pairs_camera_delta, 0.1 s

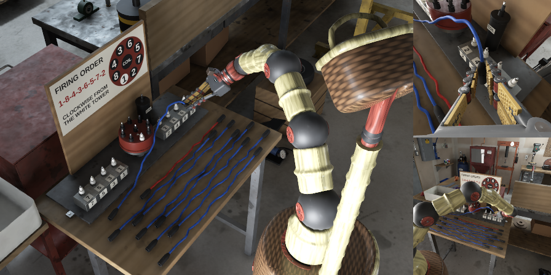R -67 -135 2022, -77 54 34, -30 -78 55, 16. Base. Camera 1440, 0 -71 -70

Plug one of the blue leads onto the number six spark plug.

position x=-13 y=-23 z=-5 rotation rx=-6.2 ry=-4.5 rz=+19.3 grip=-16 | base forward=+0 left=+0 turn_left=+0.0
